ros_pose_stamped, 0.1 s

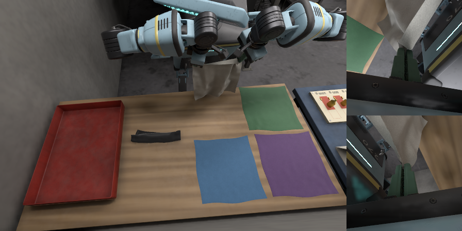R 327 -91 1108, -37 -1 -93, 89 -29 -35, 3. L 323 100 1108, -37 -1 -93, -88 -32 36, 3. Base. Camera 863 -209 1597, -51 0 -86, 7 100 -4
right_pose: {position: {x: 0.3268, y: -0.0912, z: 1.1083}, orientation: {x: -0.789, y: -0.585, z: 0.152, w: 0.108}}
right_gripper: {position: 0.0027}
left_pose: {position: {x: 0.3228, y: 0.1002, z: 1.1080}, orientation: {x: 0.800, y: -0.569, z: -0.152, w: 0.116}}
left_gripper: {position: 0.0027}
base: {forward: 0.0000, left: 0.0000, turn_left: 0.000}

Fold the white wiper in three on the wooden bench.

right_pose: {position: {x: 0.3195, y: -0.0943, z: 1.1091}, orientation: {x: -0.745, y: -0.633, z: 0.164, w: 0.135}}
right_gripper: {position: 0.0046}
left_pose: {position: {x: 0.3117, y: 0.1023, z: 1.0965}, orientation: {x: 0.772, y: -0.589, z: -0.187, w: 0.148}}
left_gripper: {position: 0.0043}
base: {forward: 0.0000, left: -0.0001, turn_left: 0.000}
